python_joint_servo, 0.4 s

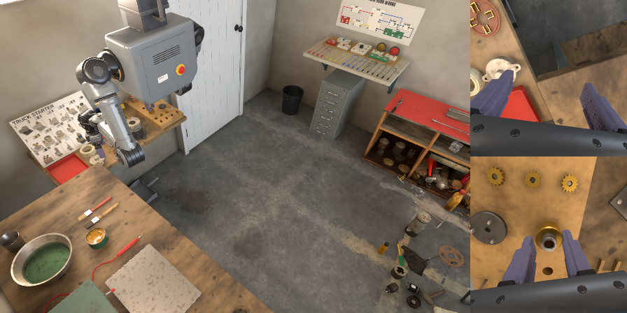R joints 14 -1 -3 64 -1 -79 -11, 500 -223 82, -1 0 -100, -25 97 0, 38. L joints -31 6 -5 126 25 -95 42, 250 265 198, 0 0 -100, -87 50 0, 94. Torso joints 649. Base. Camera -979 651 1266, 44 -54 -72, -76 -64 1
right.servo_j([0.249, -0.010, -0.050, 1.125, -0.013, -1.379, -0.189])
right.gripper.move(0.038)
left.servo_j([-0.539, 0.099, -0.089, 2.202, 0.440, -1.665, 0.735])
left.gripper.move(0.094)
torso.move(0.649)
base.move(0.000, 0.000, 0.000)

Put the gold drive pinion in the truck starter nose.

right.servo_j([0.250, -0.010, -0.050, 1.118, -0.013, -1.372, -0.189])
right.gripper.move(0.000)
